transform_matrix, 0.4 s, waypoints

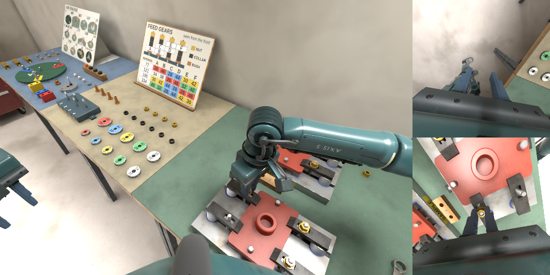R 392 -129 953, 0 0 -100, -57 82 0, 16. L 318 356 1032, 0 0 -100, 86 -52 1, 41. Base. Camera 111 -4 1407, 72 -4 -69, -5 -100 0
right matrix: -0.819 -0.574 0.001 0.392 -0.574 0.819 -0.003 -0.129 0.001 -0.003 -1.000 0.953; gripper: 0.016
left matrix: 0.516 0.857 0.005 0.318 0.857 -0.516 -0.003 0.356 0.000 0.006 -1.000 1.032; gripper: 0.041
base: 0.000 0.000 0.000

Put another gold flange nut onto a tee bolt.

right matrix: -0.970 0.242 0.005 0.393 0.242 0.970 -0.003 -0.129 -0.006 -0.002 -1.000 0.952; gripper: 0.007
left matrix: 0.515 0.857 0.004 0.319 0.857 -0.515 -0.003 0.356 -0.001 0.005 -1.000 1.032
